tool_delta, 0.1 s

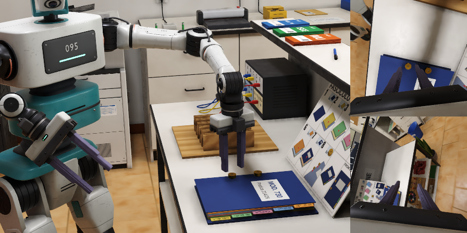R -207 572 1239, 74 65 -19, -67 73 -11, 60. L 145 714 1595, 0 100 0, 88 0 47, 45. Base. Camera 786, -1 33 95, 100 4 0

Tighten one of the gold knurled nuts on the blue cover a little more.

L498508489500500488500 B500500500
